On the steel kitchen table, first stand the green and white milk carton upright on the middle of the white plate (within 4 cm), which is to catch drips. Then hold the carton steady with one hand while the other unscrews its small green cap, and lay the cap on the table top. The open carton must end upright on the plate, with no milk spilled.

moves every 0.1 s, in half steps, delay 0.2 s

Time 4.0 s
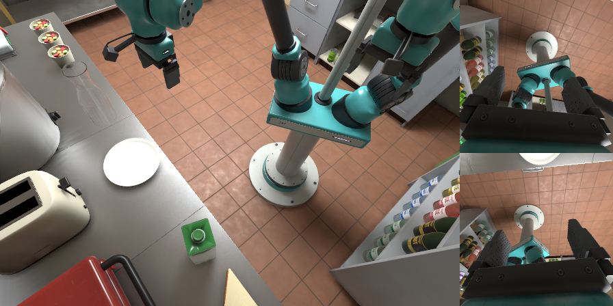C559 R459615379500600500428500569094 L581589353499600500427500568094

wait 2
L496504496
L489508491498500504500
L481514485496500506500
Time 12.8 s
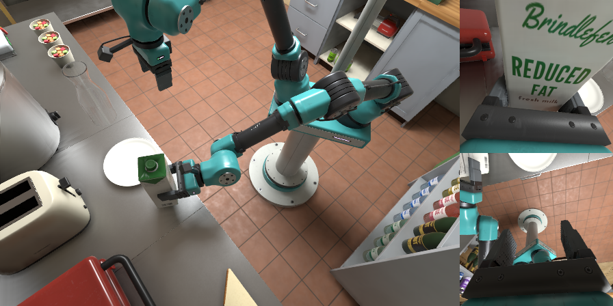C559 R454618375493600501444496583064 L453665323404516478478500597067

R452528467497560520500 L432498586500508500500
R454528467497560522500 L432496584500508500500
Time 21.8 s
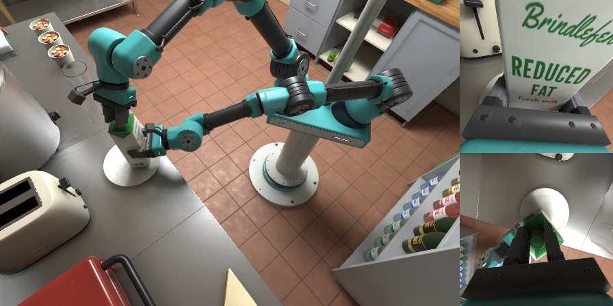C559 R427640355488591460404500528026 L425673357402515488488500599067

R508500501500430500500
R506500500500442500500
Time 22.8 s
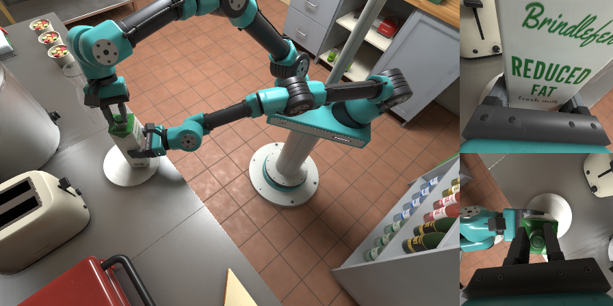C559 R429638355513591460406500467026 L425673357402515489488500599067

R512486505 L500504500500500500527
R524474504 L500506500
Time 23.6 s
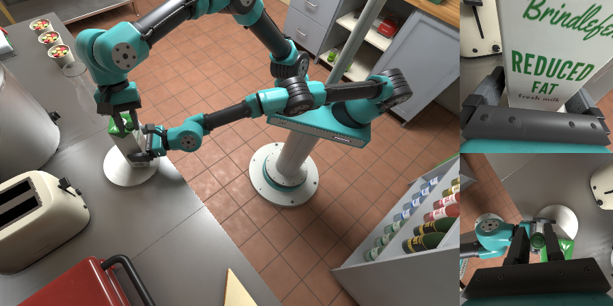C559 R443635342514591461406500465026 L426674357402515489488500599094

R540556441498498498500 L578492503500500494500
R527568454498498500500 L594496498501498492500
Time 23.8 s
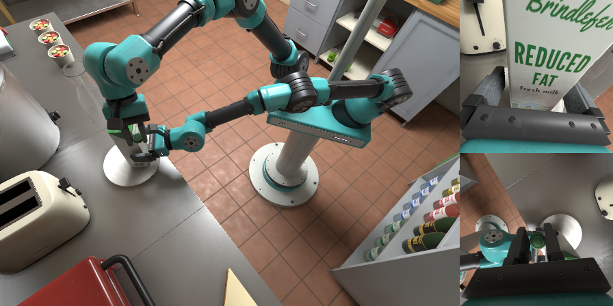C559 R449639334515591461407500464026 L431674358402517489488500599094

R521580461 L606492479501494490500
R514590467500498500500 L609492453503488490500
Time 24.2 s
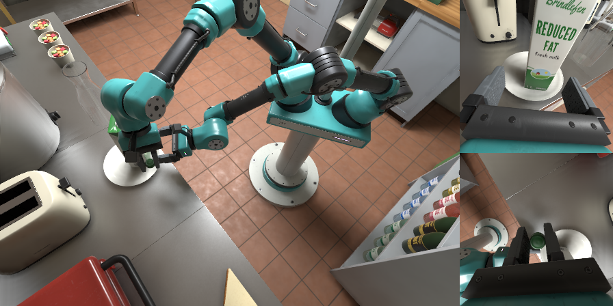C559 R454656325516591461407500463026 L453672353404522484483500599094

R512592469 L609490429503486490500
R512592471 L607490431503484490500
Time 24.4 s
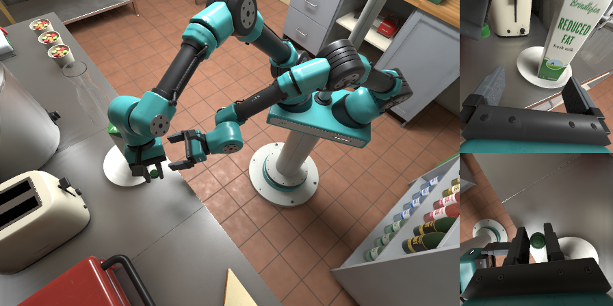C559 R455666322516591461408500462026 L464672346405525479478499598094

R512588473 L607490429503484492500
R510584475500498500500 L609492427503484492500
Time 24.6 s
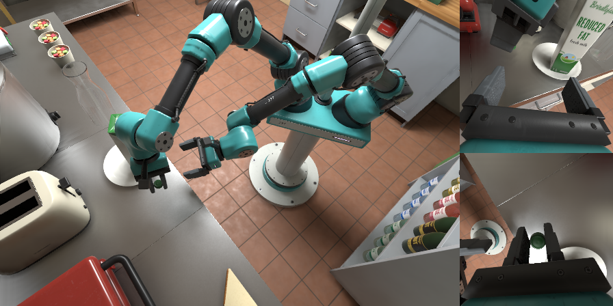C559 R456676319516591461408500462026 L476670338408528474473499596094

R507572482 L605492431501486492500
R505560490 L599492437501486492500
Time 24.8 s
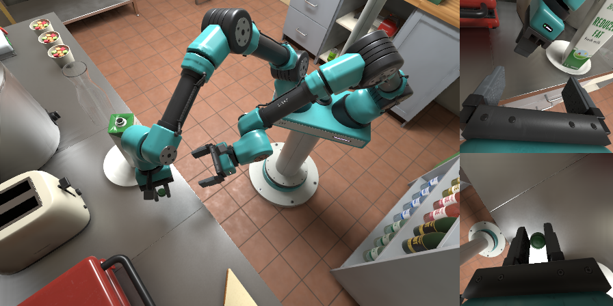C559 R458685316517591461408500461026 L488669331410531469467499594094

R502546496 L580492447502488494500
R500540500 L559494460502492494500
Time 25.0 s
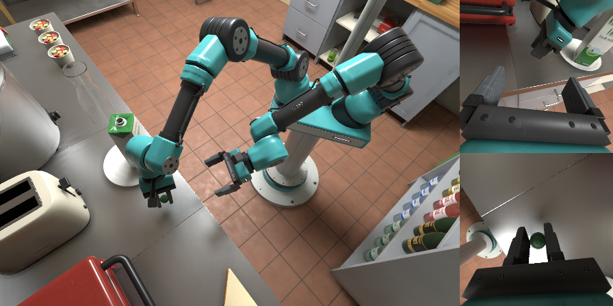C559 R458692314517591461408500461026 L499669324413533464462500593094

R498530500 L532498478500496496500
R500520500 L513500493
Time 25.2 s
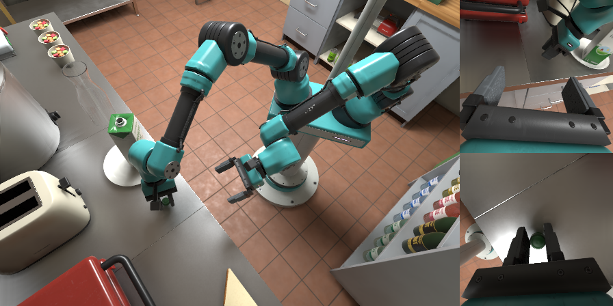C559 R458697314517591461408500461026 L506668319414535462459500591094

R500512500
hold
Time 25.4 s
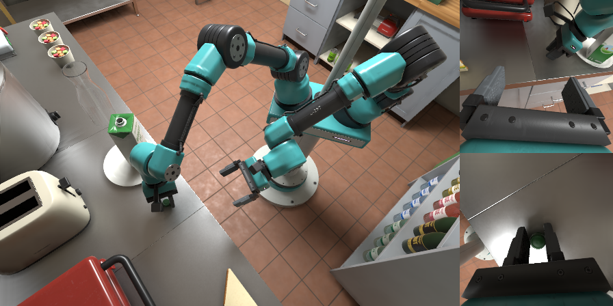C559 R458699314517591461408500461026 L507668318415536462459500591094

hold
R500504500500500500524
hold
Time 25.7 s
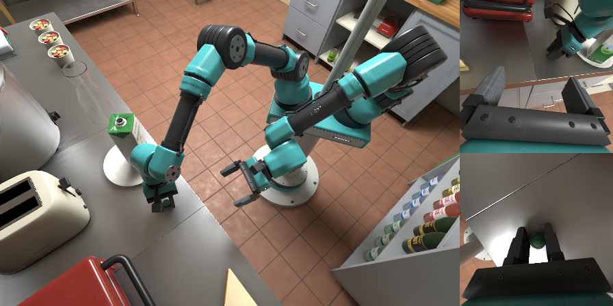C559 R458699314517591461408500461026 L507668318415536461459500591094

hold
hold
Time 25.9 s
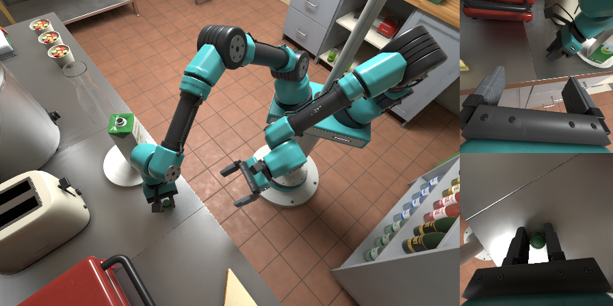C559 R458699314517591461408500461036 L507668318415536461459500591094

hold
hold
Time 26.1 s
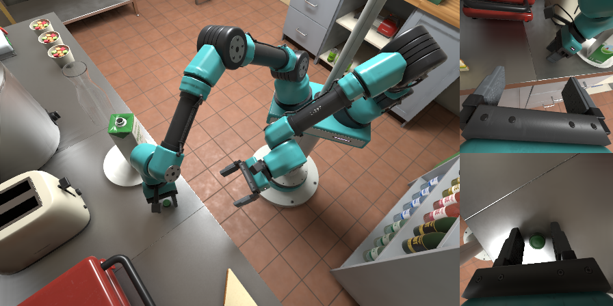C559 R458699314517591461408500461050 L507668318415536461459500591094

R500494502
R497476508
R501454518500500502540
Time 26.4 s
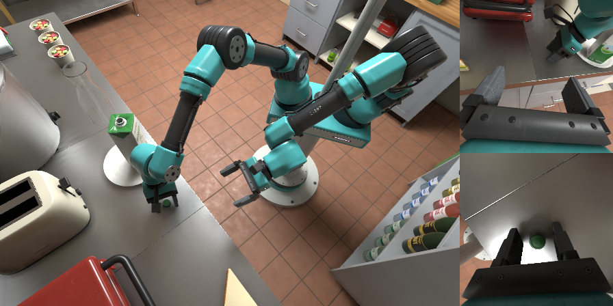C559 R458699314517591461408500461050 L507668318415536461459500591094

R516436529504500502540
R533428538510500505540
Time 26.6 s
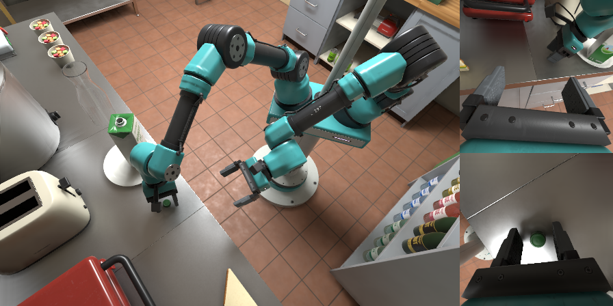C559 R458696315517591461408500461050 L507668318415536461459500591094

R551430546514500505500
R561432550516500505500
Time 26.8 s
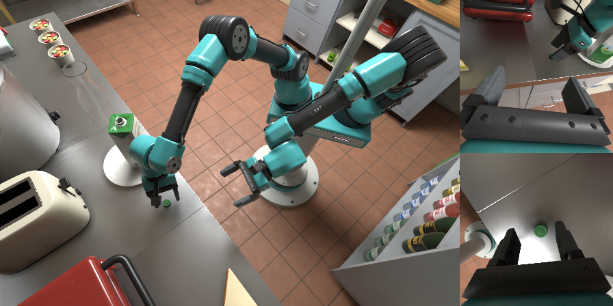C559 R460688319515592463408500461067 L507668318415536461459500591094

R565432551516500505500
R565432549516500507500
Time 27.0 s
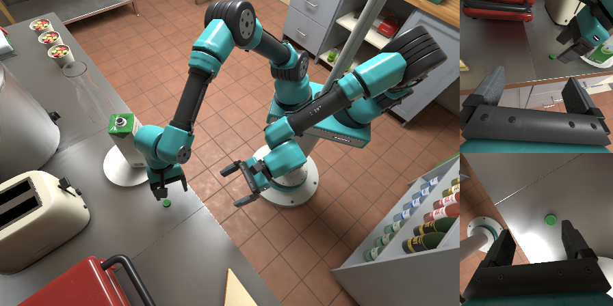C559 R465683323514593467408500461080 L507668318415536461459500591094

R559436546514498507500
R551446542514498505500
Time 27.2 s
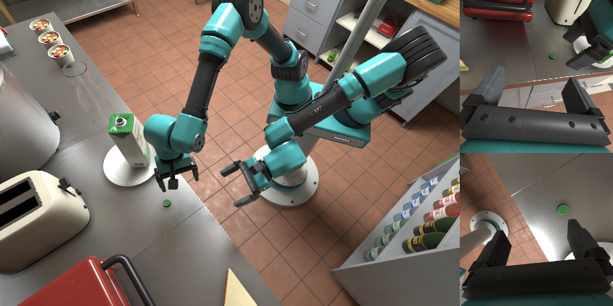C559 R473674330511596473408500461093 L507668318415536461459500591094

R538460531510500503500
R527474518506500500500
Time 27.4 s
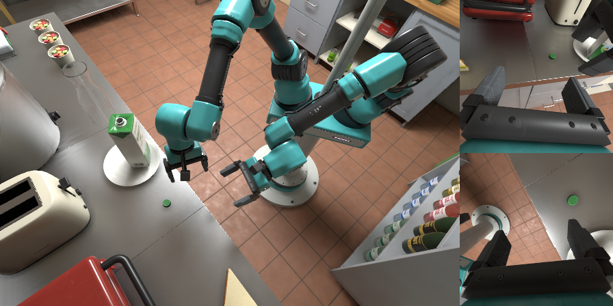C559 R479667335508597478408499461093 L507668318415536461459500591094

R511490509504500500500
hold
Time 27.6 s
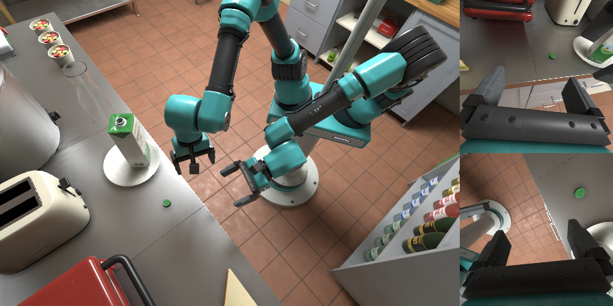C559 R483663338507598481408499461093 L507668318415536461459500591094

hold
hold
